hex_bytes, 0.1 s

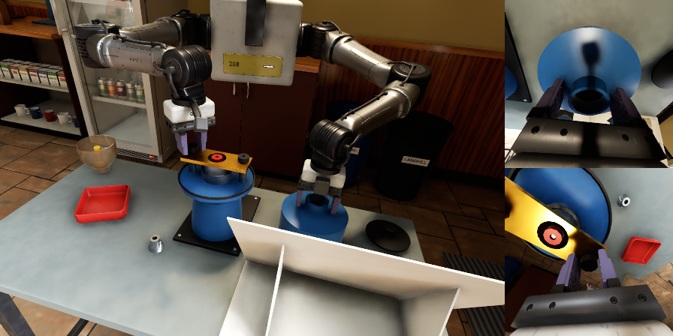R -117 321 582, 0 100 0, -84 0 -54, 32. L 190 453 564, 0 100 0, 97 0 -26, 76. Camera 552, 3 54 84, 100 -6 0

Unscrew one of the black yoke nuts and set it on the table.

80080080080180199AA8F800800800800800800323
